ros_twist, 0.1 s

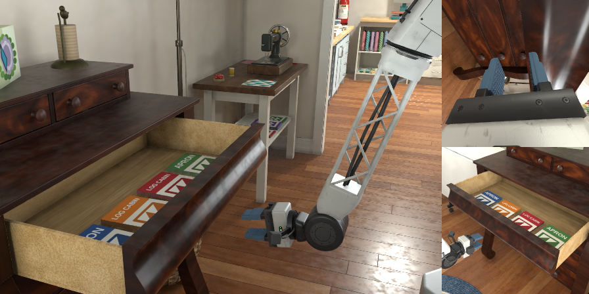R 417 505 -12, 70 68 -19, 14 13 98, 41. Camera -449 969 547, 86 -38 -34, -40 -91 0

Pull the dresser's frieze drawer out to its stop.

twist: {linear: {x: -0.098, y: -0.098, z: 0.083}, angular: {x: -0.59, y: 0.62, z: 0.00}}
gripper: {position: 0.073}
